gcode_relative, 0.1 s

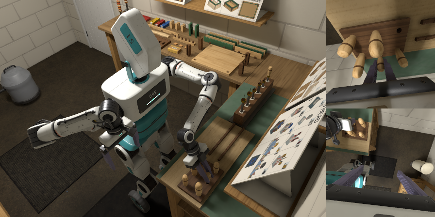R 290 -325 346, 0 0 -100, 1 -100 0, 128. L 538 -77 80, 51 0 -86, 0 100 0, 23. Base. Camera 855 -605 1182, -52 48 -71, 75 65 -10

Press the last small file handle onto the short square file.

T2 G91 G1 X3.0 Y6.8 Z17.8 A-0.1 B0.0 C0.9 S0.8
